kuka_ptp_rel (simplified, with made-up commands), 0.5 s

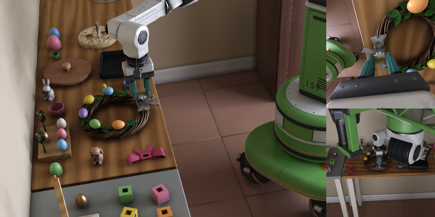R joints -106 -58 97 84 -123 93 -50, 776 -220 81, 0 0 -100, 84 -54 0, 35. Torso joints 502. Base. Camera 1746 917 1117, -55 -59 -60, -69 72 -7

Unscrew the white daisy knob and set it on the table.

PTP_REL {A1 -0.03, A2 -0.01, A3 0.10, A4 -0.08, A5 0.01, A6 0.08, A7 -59.29}
GRIP(29.3)
